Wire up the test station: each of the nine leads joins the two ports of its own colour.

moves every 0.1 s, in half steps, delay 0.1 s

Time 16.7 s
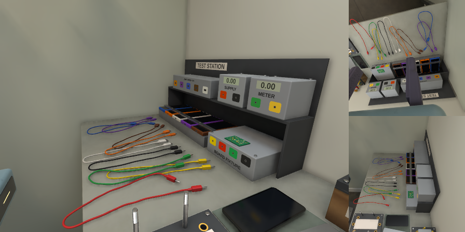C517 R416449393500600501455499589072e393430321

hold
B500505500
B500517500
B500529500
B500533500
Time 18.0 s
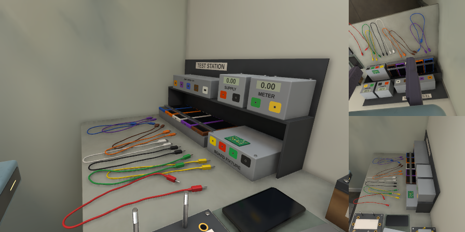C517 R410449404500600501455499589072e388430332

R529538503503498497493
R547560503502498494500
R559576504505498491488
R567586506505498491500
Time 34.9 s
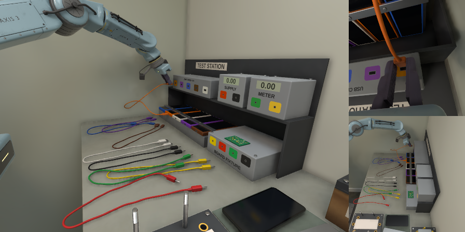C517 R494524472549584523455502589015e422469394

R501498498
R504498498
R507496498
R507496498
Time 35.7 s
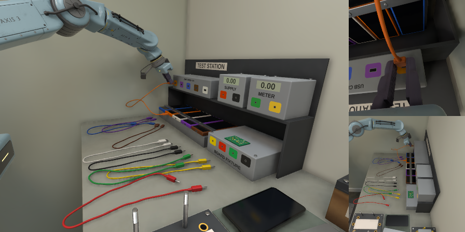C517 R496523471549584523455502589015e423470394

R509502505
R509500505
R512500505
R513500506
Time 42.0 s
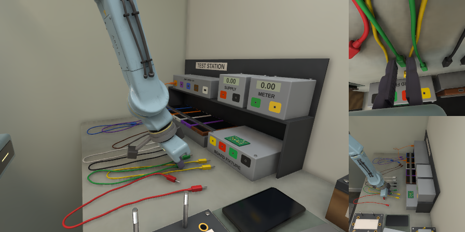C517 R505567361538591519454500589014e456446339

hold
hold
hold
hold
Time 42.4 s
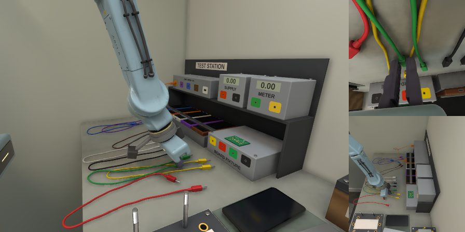C517 R505567361538591519454500589009e456446339

hold
hold
hold
R493482496
R491464492
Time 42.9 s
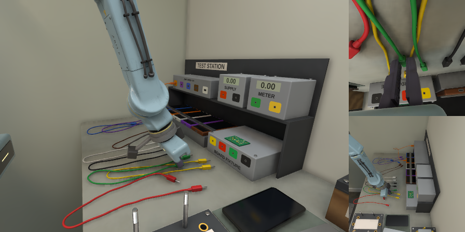C517 R505567361538591519454500589008e456446339

R513452487
R545456486
R577474485500502500500
R593492491
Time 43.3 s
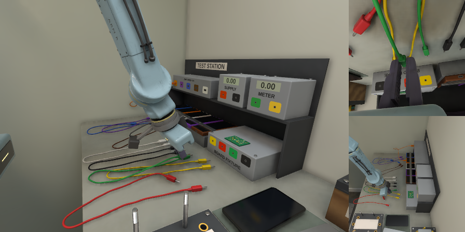C517 R509558358538591519454501589008e453441333

R595502498
R581502502501500498500
R555502506
R531502510
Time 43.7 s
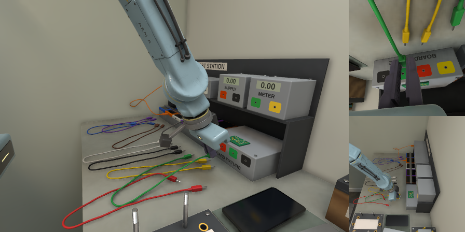C517 R526557357538591519455501589008e461448325

R516500508
hold
R502500501
hold
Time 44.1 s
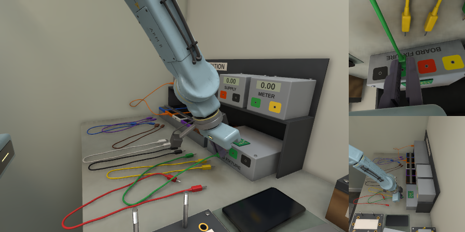C517 R532557359538590519455500589008e463451325

hold
R500500500
hold
R501500498
R504500495
R506500492
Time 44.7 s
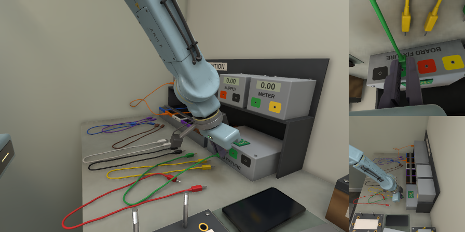C517 R532557359538590519455501589008e463451325

R509500492
R508498494500502500500
R508498496
R508500499
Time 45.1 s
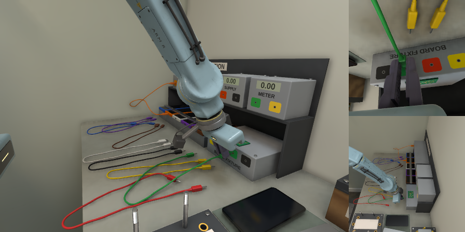C517 R534557357538590519456500590008e464452324

R509502502
R509500505
R511498506
R514498509
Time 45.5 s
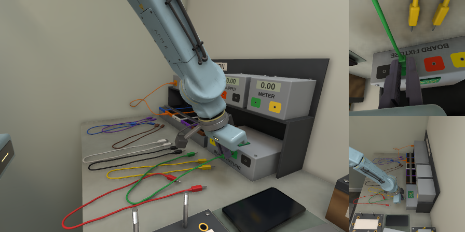C517 R535557357538591518456500590008e465453324

R518500510
R521500512
R525500513
R529500516
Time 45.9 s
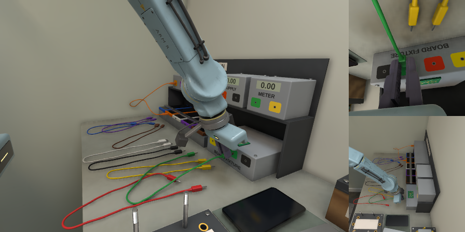C517 R535557357537591517456500590008e465453324

R504504501500500500500
hold
hold
hold
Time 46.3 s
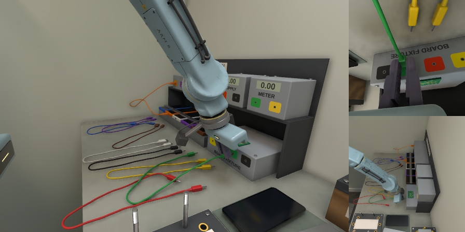C517 R535557357535592517457500590008e465453324

hold
R502500501
hold
R497498500501498496500
R493498502504498493500
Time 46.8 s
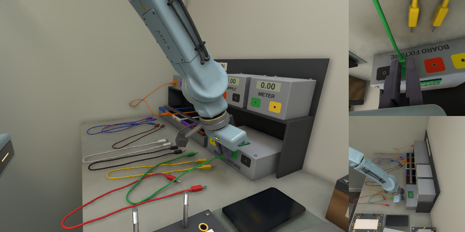C517 R535557357536592517457500590008e465453324

R488498505502498494500
R488498508
R491500508
R493500505
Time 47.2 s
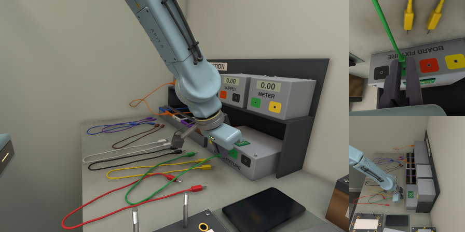C517 R533557358539590519455501589008e464451325

hold
R500500500
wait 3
R503500497
R506500492
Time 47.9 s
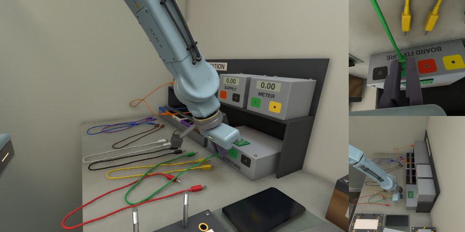C517 R533557359539590519455501589008e463451326

R508498491
R508498491
R507500495
R508500499
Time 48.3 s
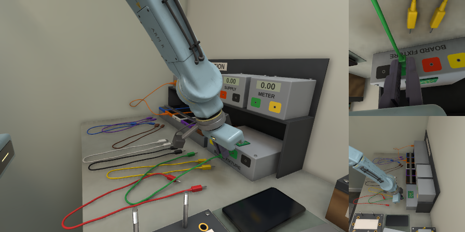C517 R534557357539590519455501590008e464451324

R510500503
R511500506
R509500505
R498502499
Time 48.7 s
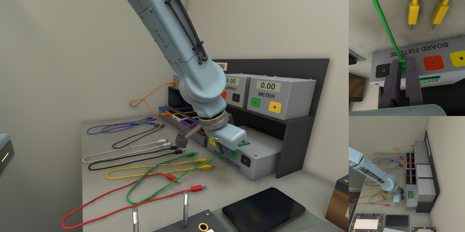C517 R536557357539590519455501589008e465452324

hold
hold
hold
hold
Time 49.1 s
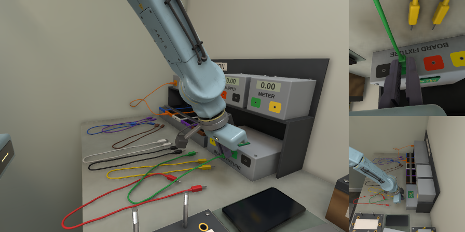C517 R535557357539590519455501589008e465452324

hold
R493500499
R487502500
R487502503
R491502505
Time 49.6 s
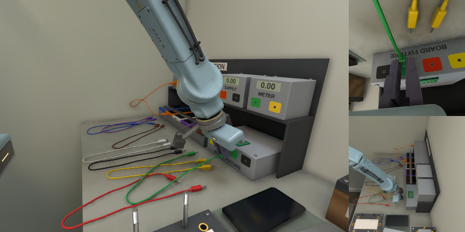C517 R534557357539590519455501590008e464451324

R493502505
hold
hold
R500500500
hold
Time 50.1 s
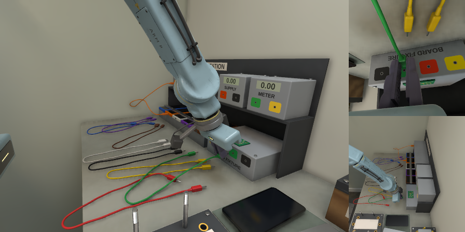C517 R533557358539590519455501589008e464451325

hold
R504498495
R506496492
R509496495
R508498499
hold
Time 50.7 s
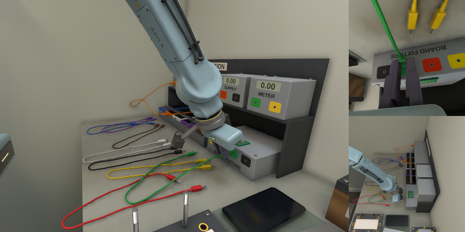C517 R534557357539590519455501590008e464451324

hold
R500500500
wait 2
R500500500501500498500
R502500501
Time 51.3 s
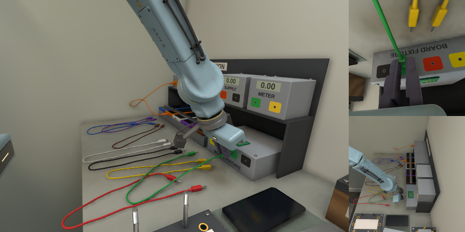C517 R535557357539590519455501589008e464451324

R506500502503500500500
R509500505
R509500502
R507500504
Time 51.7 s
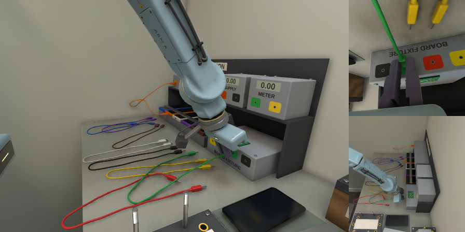C517 R536557358539590520455500589008e465452323

hold
R503500503
R502500501
hold
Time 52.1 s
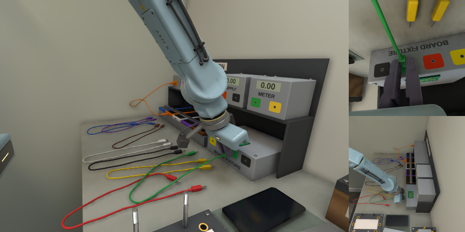C517 R537557358539590520455500590008e465453323

hold
hold
R503500503
R509500505
R511500506
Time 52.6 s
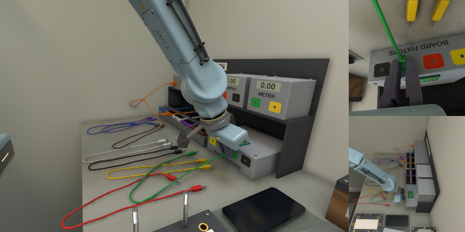C517 R537557358539590520455500590008e465453323

R512500507
R513500506
R515500507
hold
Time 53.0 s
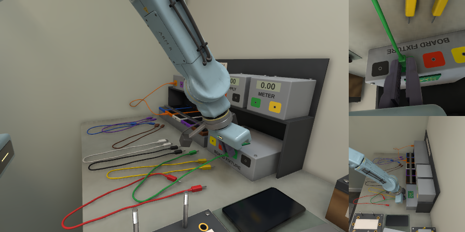C517 R538557359539590520456500590008e466454323

hold
R507500504
R500500500
R498500499
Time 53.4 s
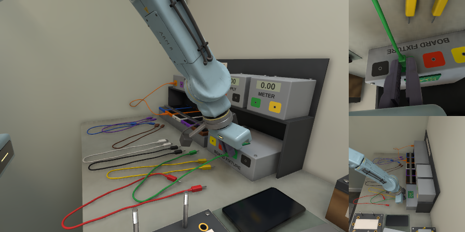C517 R538557359538590519455500590008e466454323

hold
hold
R497500500500500500510
R497500500500500500508
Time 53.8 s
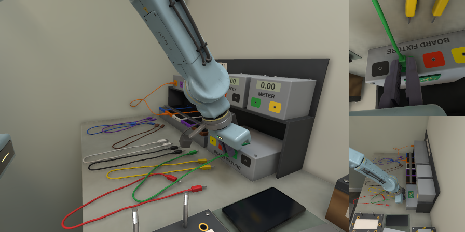C517 R538557359540590520455500589008e466454323

hold
hold
hold
R499498502
R493488502
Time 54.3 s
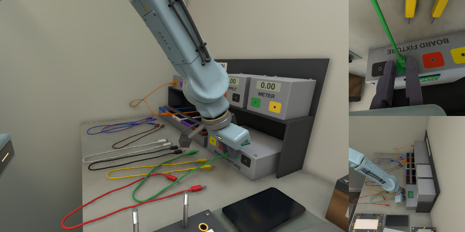C517 R538557359540590520455500589017e466454323

R484472500
R465468508500498500500
R437478529499496502500
R418492552499494502500
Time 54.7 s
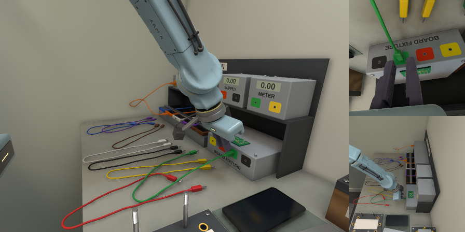C517 R532552360539590520455500589017e462449324

R412504562499492502500
R423516559499492502500
R440528554499492502500
R464532540499494502500
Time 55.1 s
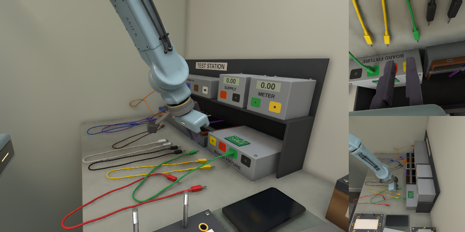C517 R515553373537590522450500586017e454442336

R487530523
R505522507
R506512502500498500500
R503506503
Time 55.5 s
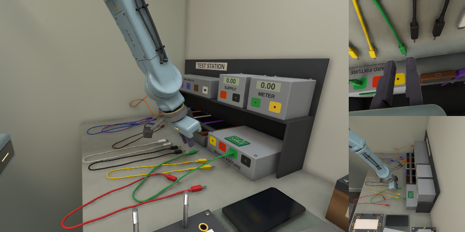C517 R512559377536590522448500585017e454445342

hold
hold
hold
R506512502
R512524505
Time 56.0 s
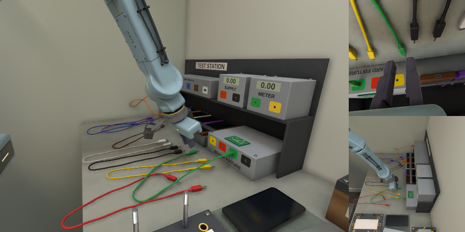C517 R513559377536590522447500585017e455446342

R513528506
R511524506
R508522506
R506518505
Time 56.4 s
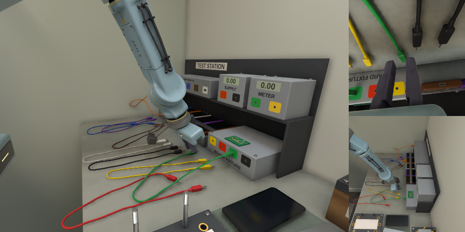C517 R515565379536590522447500585017e458451344

R503510503
hold
hold
R500498500502500501483
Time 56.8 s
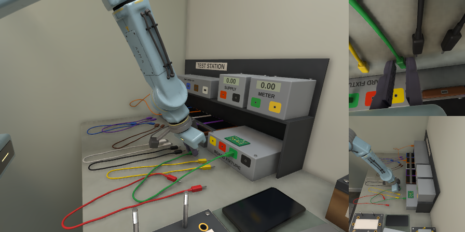C517 R516567379536590522447500585017e459453345

hold
hold
hold
hold
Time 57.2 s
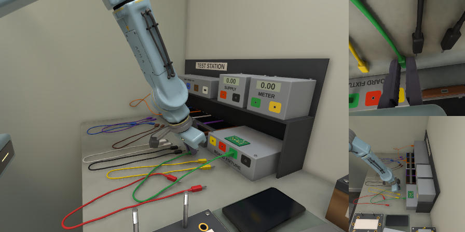C517 R516567379536590523447499585009e459453344

hold
hold
hold
R494482495
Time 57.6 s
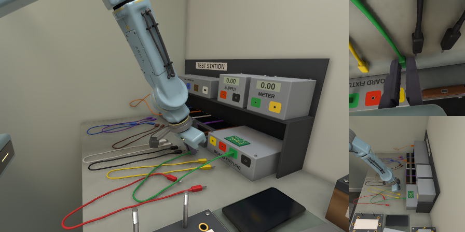C517 R516567379536590523447499585009e459453344

R488462490
R488436483498502499500
R498420477
R523416472499504502500
